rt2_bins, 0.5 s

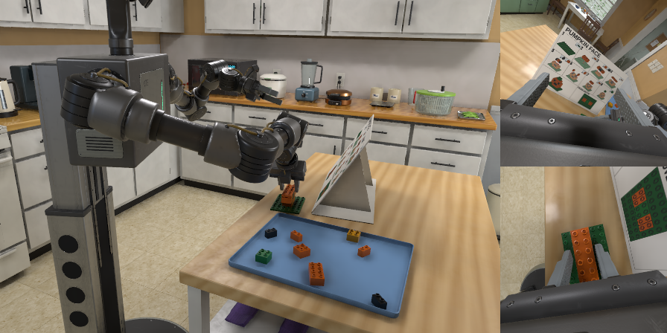R 539 122 64, 12 53 -84, 97 -22 0, 39. L 485 394 319, 92 -28 -28, -15 -90 40, 110. Camera 477 -1080 537, -6 95 -32, 100 7 2

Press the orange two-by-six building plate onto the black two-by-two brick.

0 128 129 139 128 128 128 165 128 128 128 128 128 128 0
